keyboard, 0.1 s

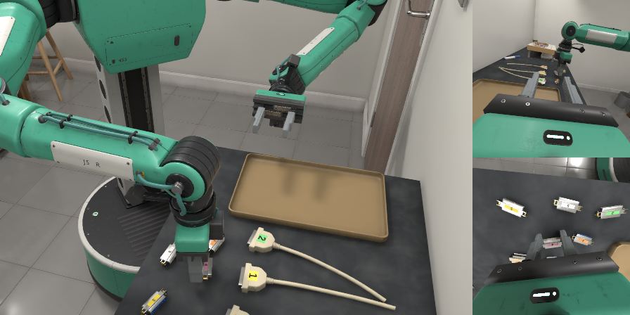R -57 580 468, 0 100 0, 0 0 100, 37. L 79 477 733, -25 0 -97, -97 0 25, 50. Camera 609, 1 60 80, 100 -2 0

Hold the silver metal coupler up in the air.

R> d5 r23 w10 q8 x37
